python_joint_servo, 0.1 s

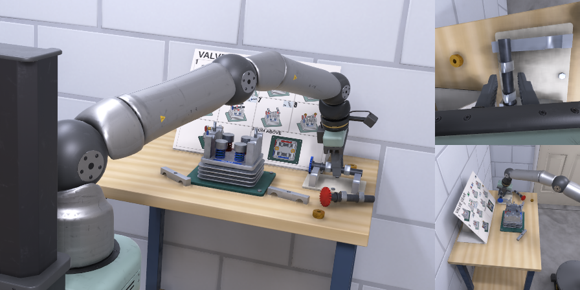R joints 26 71 -7 33 8 57 61, 752 -368 41, 29 -14 -95, -96 0 -30, 32. Torso joints 518. Camera -808 -461 545, 92 24 -29, 28 -96 8
arm.servo_j([0.448, 1.242, -0.115, 0.583, 0.140, 0.991, 1.068])
arm.gripper.move(0.032)
torso.move(0.518)

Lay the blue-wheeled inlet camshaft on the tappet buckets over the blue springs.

arm.servo_j([0.448, 1.242, -0.115, 0.584, 0.140, 0.991, 1.068])
arm.gripper.move(0.000)
